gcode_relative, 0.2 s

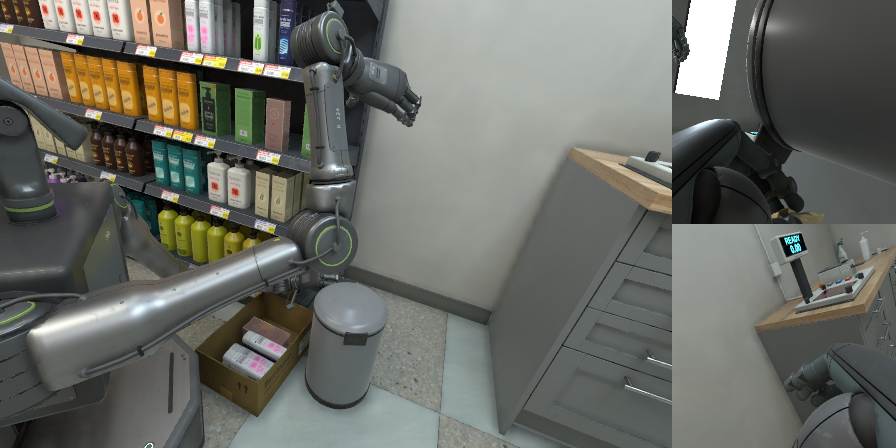R 712 9 992, 46 72 -52, 86 -50 8, 114, tips 18 -13 147, 25 124 148, 5 125 149, -15 125 145, -33 123 122. L 815 217 298, 97 -21 -14, 1 59 -80, 3, tips 18 -45 148, 29 -64 149, 7 -67 149, -12 -51 67, -26 -50 60. Camera 303 -643 1045, 42 80 -44, 91 -40 13

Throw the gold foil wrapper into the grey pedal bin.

T1 G91 G1 X-0.2 Y0.4 Z0.1
T2 G91 G1 X0.0 Y0.1 Z0.9 A0.0 B0.0 C0.0 S0.0
